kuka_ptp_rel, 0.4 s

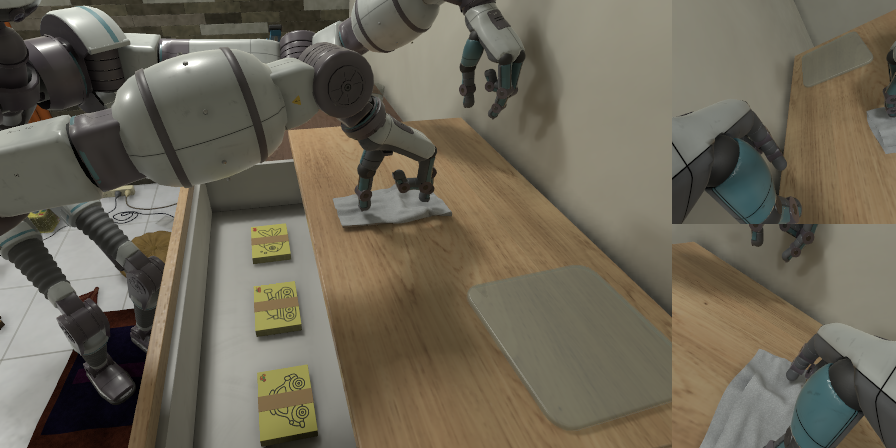R joints 133 7 -84 65 87 -61 14, 892 229 984, -3 4 -100, 68 73 1, 59, tips 21 4 153, 21 112 154, 9 54 92. L joints 120 44 -40 59 69 -89 -15, 938 480 1079, 1 0 -100, -93 36 0, 22, tips 21 -28 153, 22 -88 155, 9 -54 93. Torso joints 273. Camera 1126 -307 1377, -44 65 -62, 83 56 1

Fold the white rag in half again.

R: PTP_REL {A1 -0.91, A2 0.58, A3 -0.02, A4 0.88, A5 -0.63, A6 0.70, A7 -0.25}
R: GRIP(58.9)
L: PTP_REL {A1 0.00, A2 0.01, A3 0.00, A4 0.07, A5 -0.01, A6 -0.02, A7 0.05}
